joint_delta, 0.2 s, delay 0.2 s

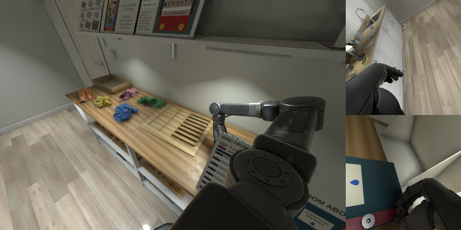R joints 79 97 -106 94 109 -95 -150, 163 -533 65, 0 0 -100, -80 60 0, 15, tips 15 31 125, 24 62 125, 6 61 126, -10 40 66, -21 40 60. L joints 96 94 -57 141 83 -105 70, 275 381 343, 0 0 -100, -87 -50 0, 96, tips 15 12 123, 21 -106 124, 4 -106 125, -13 -107 122, -28 -104 102. Torso joints 376. Base. Head -43 39. Camera 53 -59 620, 57 -53 -62, -68 -73 0

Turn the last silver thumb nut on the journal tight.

R514565475463645608699485t502511497i499494498m499495498r500500497l500500497 L502499502499502497499500 T499 B500500500 E501500
